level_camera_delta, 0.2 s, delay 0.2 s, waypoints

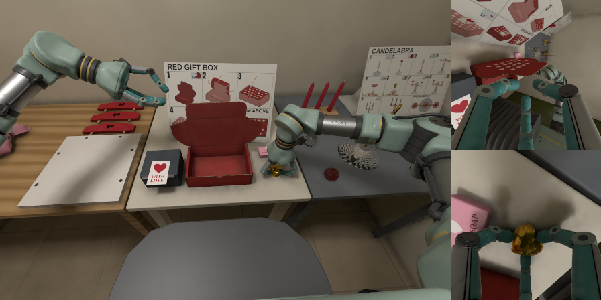R 183 560 383, 0 100 0, 1 0 -100, 39, tips 0 -29 133, 24 13 132, -22 12 132. L -179 286 445, 86 50 9, 38 -76 53, 27, tips 0 22 147, 18 -11 146, -18 -11 146. Base. Camera 561, 0 76 66, 100 0 0

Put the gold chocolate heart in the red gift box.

R500485500500500500486t500504498i493497497m506498497 L500500500500500500501t500500500i500500500m500500500 B501499500
